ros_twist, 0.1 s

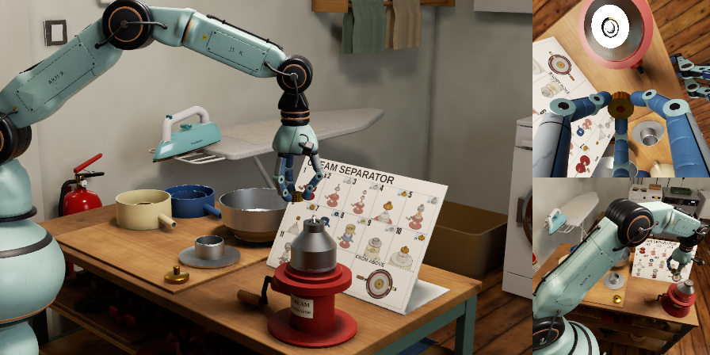R 417 -466 273, 1 -1 -100, -49 87 -1, 29, tips 0 -23 146, 19 11 147, -20 12 147. Base. Camera -715 -1511 721, 68 68 -26, 71 -71 0

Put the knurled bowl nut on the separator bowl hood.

twist: {linear: {x: -0.075, y: -0.184, z: 0.078}, angular: {x: 0.01, y: -0.01, z: -0.31}}
gripper: {position: 0.014}
thumb: {thumb_x: 0.000, thumb_y: 0.000, thumb_z: 0.000}
index: {index_x: 0.000, index_y: 0.000, index_z: 0.000}
middle: {middle_x: 0.000, middle_y: 0.000, middle_z: 0.000}
cmd_vel: {linear: {x: 0.000, y: 0.000}, angular: {z: 0.00}}
